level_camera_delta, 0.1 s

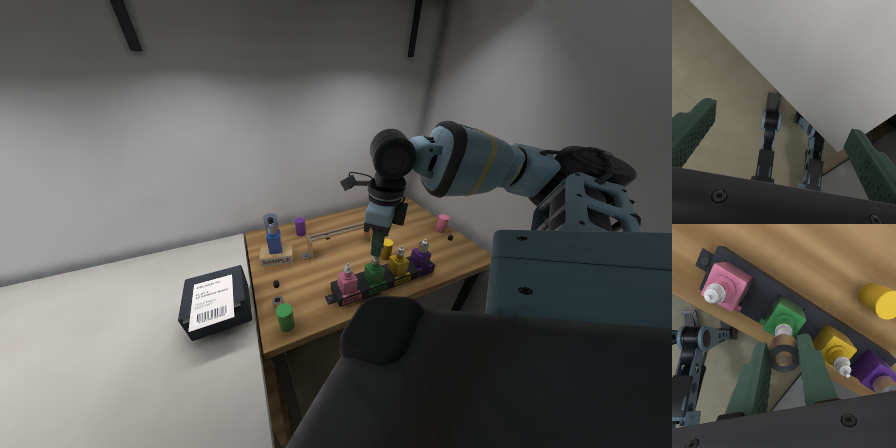R 93 326 387, -1 100 1, 37 -1 93, 24. L -329 184 -36, 0 100 0, 54 0 84, 110. Head -57 34. Camera 457, 0 57 82, 100 0 0

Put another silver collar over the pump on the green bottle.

R499509501500500500476 L500500500500500500500 E500500
